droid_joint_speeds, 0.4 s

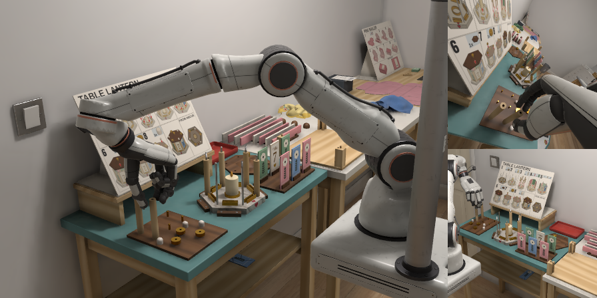R joints -41 45 62 -69 128 96, 571 315 128, 0 0 -100, -16 -99 1, 28, tips 21 42 177, 34 91 178, 9 92 178, -14 57 93, -30 55 84. Torso joints 479. Base. Camera -338 1160 720, 58 -73 -35, -79 -61 -3

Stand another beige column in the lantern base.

[0.00, 0.02, 0.11, 0.13, -0.22, 0.17, 0.90, 0.001, 0.016, 0.000, 0.000, -0.021, 0.000, 0.000, -0.018, 0.000, 0.000, 0.000, 0.000, 0.000, 0.000, 0.000, 0.000, 0.000, 0.000, 0.000]
